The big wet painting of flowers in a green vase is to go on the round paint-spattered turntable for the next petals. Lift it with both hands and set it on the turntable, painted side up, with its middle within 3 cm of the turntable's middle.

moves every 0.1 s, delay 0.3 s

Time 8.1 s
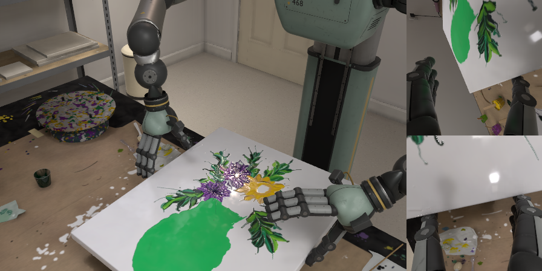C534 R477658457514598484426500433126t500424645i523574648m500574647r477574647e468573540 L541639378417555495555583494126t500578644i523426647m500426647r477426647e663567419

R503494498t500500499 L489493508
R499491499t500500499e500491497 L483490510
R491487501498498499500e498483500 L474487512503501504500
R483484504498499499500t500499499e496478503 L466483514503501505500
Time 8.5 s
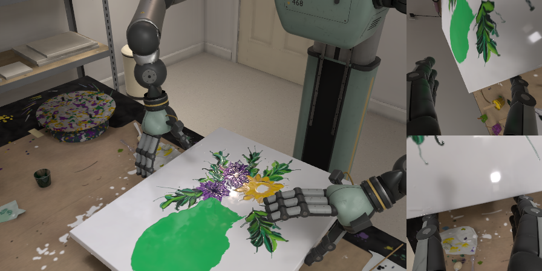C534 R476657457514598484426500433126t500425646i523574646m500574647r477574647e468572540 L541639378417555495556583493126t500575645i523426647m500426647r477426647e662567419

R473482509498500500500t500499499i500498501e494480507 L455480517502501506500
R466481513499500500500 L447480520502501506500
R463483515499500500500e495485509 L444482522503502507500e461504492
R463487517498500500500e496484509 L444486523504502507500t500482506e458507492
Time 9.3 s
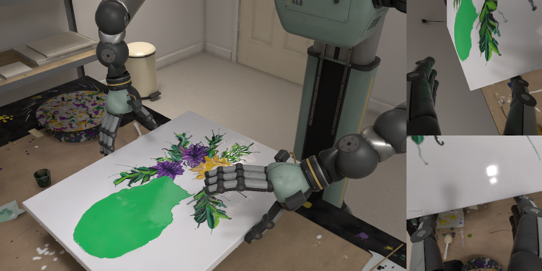C534 R450649469513598484421500438126t500425644i523574646m500574647r477574647e463560548 L511629386413550498550586492126t500576645i523426647m500426647r477426647e644567414

R469495522498500500500e499498506 L450495531503501507500
R470495523498500501500 L451494532504501507500
R472495525499500501500 L453493534504502507500
R474497526499499500500 L456496536504502506500
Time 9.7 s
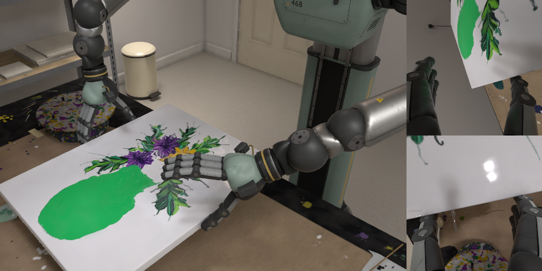C534 R436649478512598484419500441126t500424645i523574647m500574647r477574647e461559554 L493629393411546499546588491126t500575645i523426647m500426647r477426647e628570413

R474496526498499500500 L457494536504501507500
R476496527499500500500 L457494537504501507500
R478496529499500500500i500498500 L459495539504502507500e462512514
R479495530499500501500 L461494540504502507500
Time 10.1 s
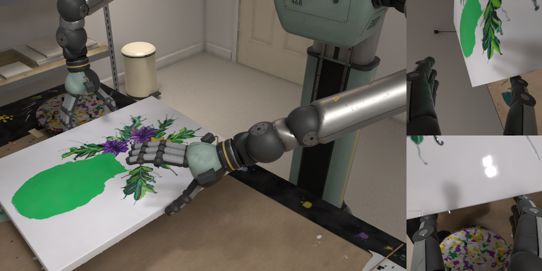C534 R419649493511598483416500445126t500424645i523574647m500574647r477574647e460558559 L473629405409542501541591491126t500575645i523426647m500426647r477426647e614574416

R480496531499500501500 L463494542503502507500t500484505
R482496532 L465495543504502507500
R483496533499499500500e500498501 L466495544504502506500
R485496534499500500500e499499503 L467494545504502506500e467513522
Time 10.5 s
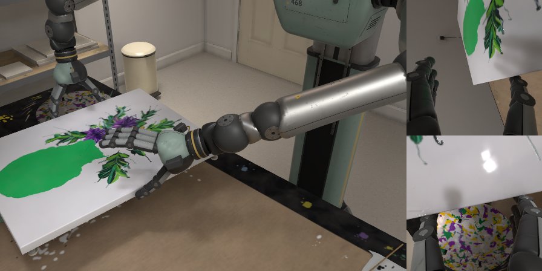C534 R406649508509598484414500449126t500424645i523574646m500574647r477574647e458558563 L458628417407537503537593491126t500574646i523426647m500426647r477426647e600577420

R486495535499500501500i500498501e499502503 L469494547504502507500t500485505e468512523
R487496536498500501500e500505503 L471493549505502507500
R489497538499500500500e500504501 L472495550505502507500t500486504
R490496539499500500500e500505500 L473494551504502507500
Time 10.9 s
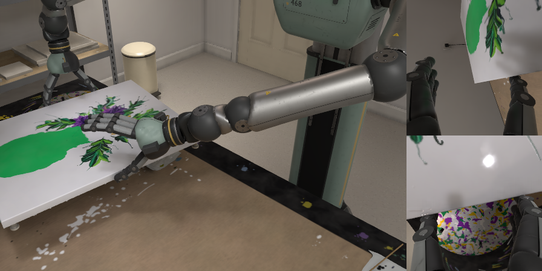C534 R397648525508598484412500453126t500424645i523574646m500574647r477574647e458558567 L445628432406533505532594490126t500574646i523426647m500426647r477426647e589582427

R491496539499499501500i500498501e500507502 L475495553504502506500t500487504
R492496540499499501500e500506504 L477493553505502506500
R494497542499500500500e500506506 L478494555505503506500
R495497543499500500500 L480495556505503507500t500488504
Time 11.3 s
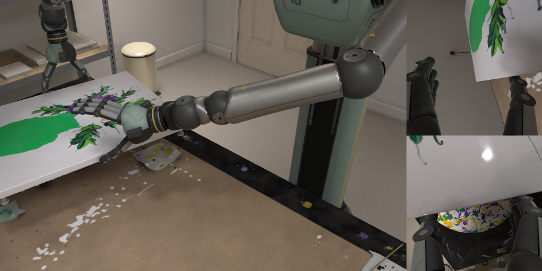C534 R389648545507598484410499457126t500424645i523574646m500574647r477574647e457560571 L434628449404528507527596490126t500574646i523426647m500426647r477426647e578585435

R497497542499500501500 L482494555
R499497539t500500499 L485495554505502506500t500489504
R500496534498499500500i500498501 L487493549505502506500
R501497528499499500500 L490495544505502505500
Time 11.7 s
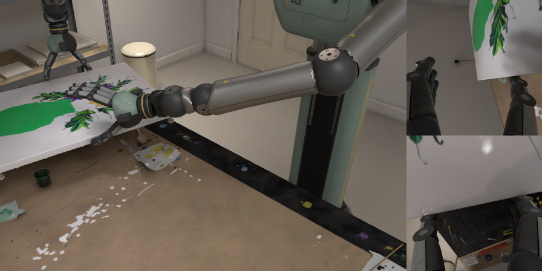C534 R384649566506599484408500461126t500424645i523574646m500574647r477574647e457562575 L425629468403523510522597491126t500574645i523426647m500426647r477426647e569589445

R502497521t500499500 L492494537505502505500t500488504
R503497514498498501500e501510502 L495495531e488504523
R504497507e501512497 L496494525504502504500e490502519
R505497500e501508497 L497493520
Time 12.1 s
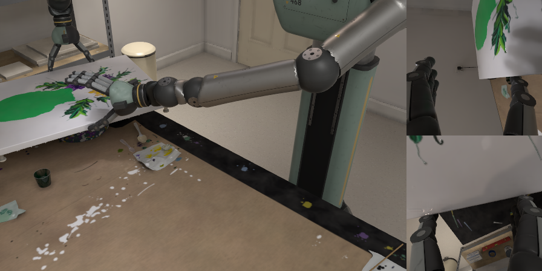C534 R382648583505599484407499464126t500425644i523574646m500574647r477574647e457564582 L420628484403520511519598492126t500576645i523426647m500426647r477426647e563592455

R505497495e500504497
hold
hold
hold
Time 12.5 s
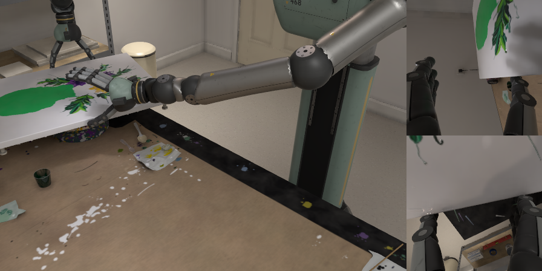C534 R381648589505599484406499465126t500424645i523574647m500574647r477574647e457567583 L419628489402518512517598491126t500576645i523426647m500426647r477426647e561592459

R505500492 L500496512
R505506492e500509498 L500503512e496513511
R505514492e500517498 L500512511e496522511
R505521492e500523498 L499519511e496528512
R505523492e500524498 L499519511e496528513
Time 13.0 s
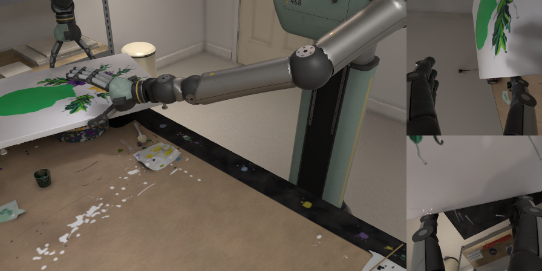C534 R381649589505599484406499465126t500424645i523574647m500574647r477574647e457568583 L419628489402518512517598491126t500576645i523426647m500426647r477426647e561593459

R505522492e500523498 L500518512e496527513
R505517492e500520498 L500513512e496524511
R505510492i500497501e500517497 L500507511t500487505e496520508
Le496513508
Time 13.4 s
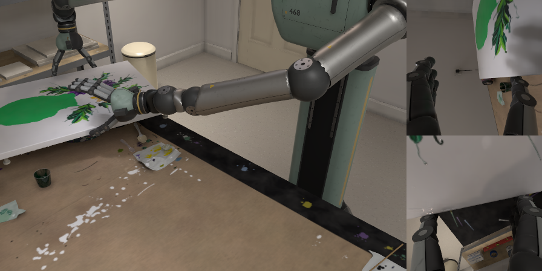C534 R381658589505599484406499465126t500424645i523574647m500574647r477574647e457576583 L419638489402518512517598491126t500576645i523426647m500426647r477426647e561602460

Lt500490504
Ri500494503
L498497512t500492503
Rt500499500i500493503
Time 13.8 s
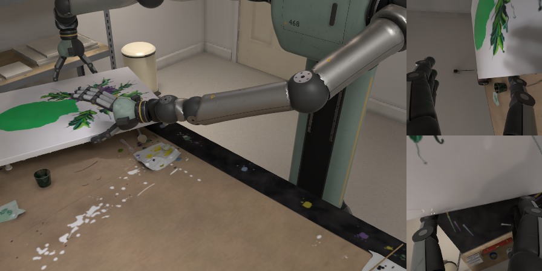C534 R381663589504599483407497464126t500425645i523576646m500574647r477574647e457583583 L420643489402518512517598491126t500573646i523426647m500426647r477426647e561608459

R505502492500497499500 L499497511t500493502
R504502495502497500500i500492503 L501497508
R503502497503497500500 L503497504t500494502
R502502500503497501500e500499499 L504498500t500495502
R500501506505498502500i500493502e498495502 L507497496t500496501
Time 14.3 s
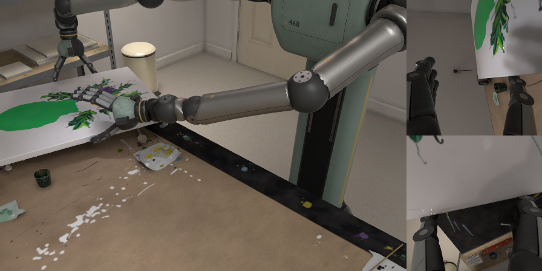C534 R381663589503598483407497464126t500424645i523576646m500574647r477574647e457583583 L420643489402518512517598491126t500573646i523426647m500426647r477426647e561608459

R497497515508498504500t500501500e499493504 L514495488t500498501
R495490523511499506500i500501499 L522491480
R497476525512500507500i500505498e499488502 L529482477t500505498
R500464524511500507500e500476512 L531473480t500506498
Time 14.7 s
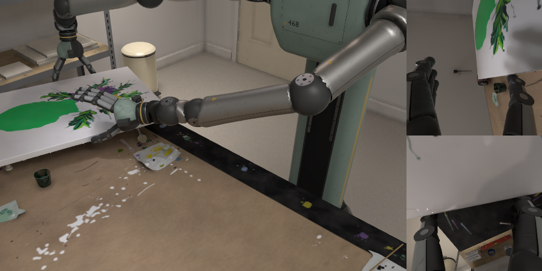C534 R380664590502599488407497463126t500423645i523570648m500574647r477574647e457582583 L421643488402517514516599494126t500570647i523426647m500426647r477426647e563609457

R506459520508500504500i500504499e501466526 L529467486
R509463515505499502500 L523469492
R508479508 L513481497
Lt500501499
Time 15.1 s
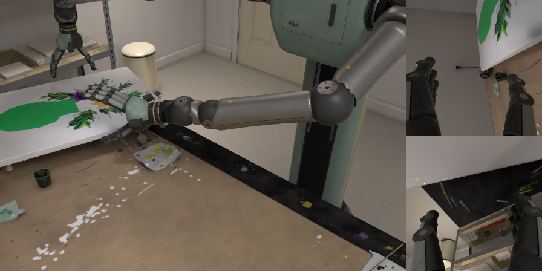C534 R377656600492600504408494462126t500425645i523572647m500574647r477574647e457575586 L432636479402516513515599495126t500572647i523426647m500426647r477426647e573606443

R502500499501500500500 L500500499
hold
hold
hold
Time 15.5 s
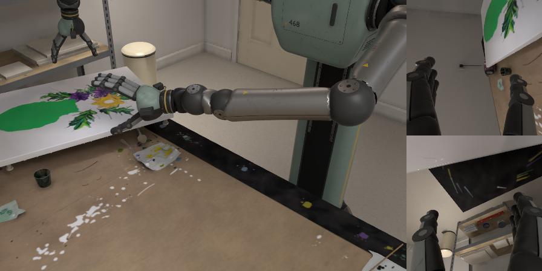C534 R379646605491599508408494461126t500424645i523574647m500574647r477574647e459566596 L438628478402515514515599495126t500575645i523426647m500426647r477426647e578602436

hold
L502499500
L502499499
hold
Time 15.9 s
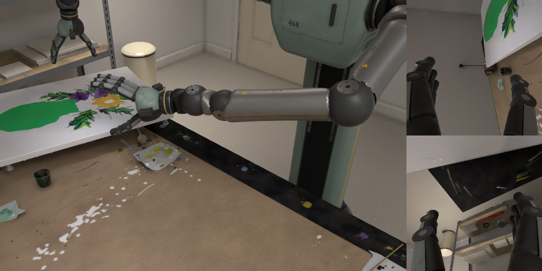C534 R378646604491599509408495461126t500424645i523574647m500574647r477574647e459566596 L438628477402515514515599495126t500576645i523426647m500426647r477426647e578602436

hold
hold
hold
L502499500
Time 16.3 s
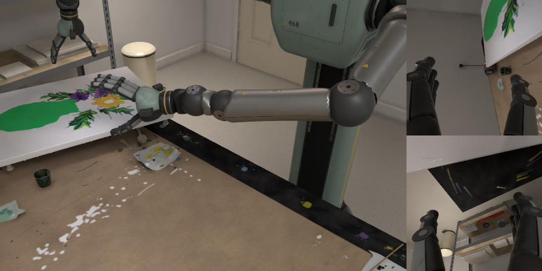C534 R378646604491599509408495461126t500424645i523574647m500574647r477574647e459566596 L438628477402515514515599495126t500576645i523426647m500426647r477426647e578602436

hold
hold
hold
hold
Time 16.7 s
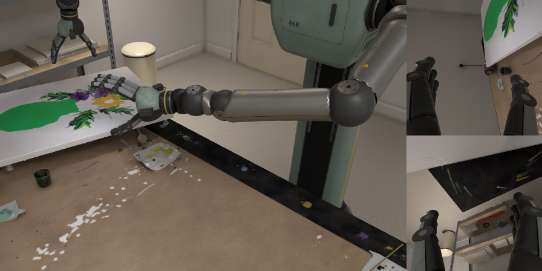C534 R378646604491599509408495461126t500424645i523574647m500574647r477574647e459566596 L438628477402515514515599495126t500576645i523426647m500426647r477426647e578602436

hold
hold
hold
hold
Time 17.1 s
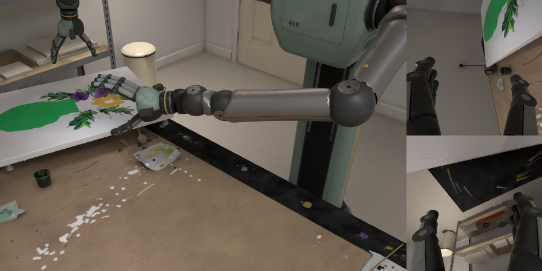C534 R378646604491599509408495461126t500424645i523574647m500574647r477574647e459566596 L438628477402515514515599495126t500576645i523426647m500426647r477426647e578602436

done
